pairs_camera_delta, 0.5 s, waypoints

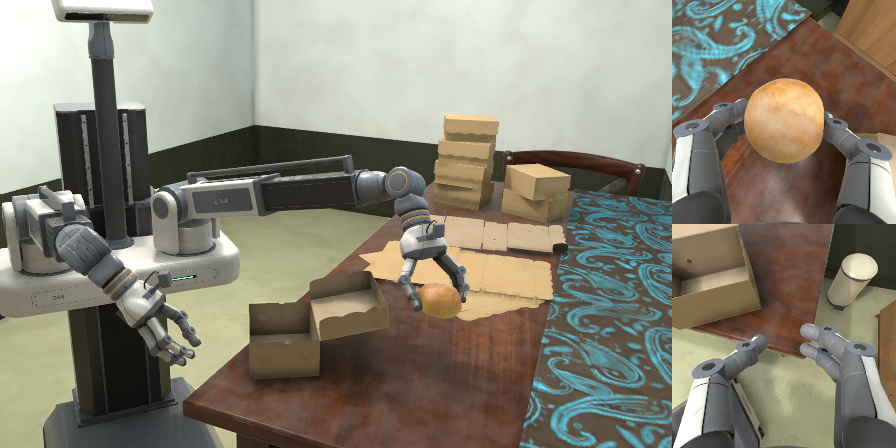R -265 220 1105, 69 71 16, -10 31 -95, 35, tips 0 -27 145, 12 26 147, -12 26 146. L 195 145 1182, 22 92 -32, -94 11 -33, 72, tips 0 45 145, 12 -43 147, -12 -44 147. Camera 652, 3 -95 -32

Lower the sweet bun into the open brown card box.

R: position x=+0 y=+0 z=+0 grip=+1 thumb thumb_x=+0 thumb_y=+0 thumb_z=+0 index index_x=+0 index_y=+1 index_z=+0 middle middle_x=+0 middle_y=+0 middle_z=+0 | L: position x=-71 y=-50 z=-10 rotation rx=+2.5 ry=-21.3 rz=-5.2 grip=-3 thumb thumb_x=+0 thumb_y=-1 thumb_z=+0 index index_x=+0 index_y=+1 index_z=+0 middle middle_x=+0 middle_y=+1 middle_z=+0
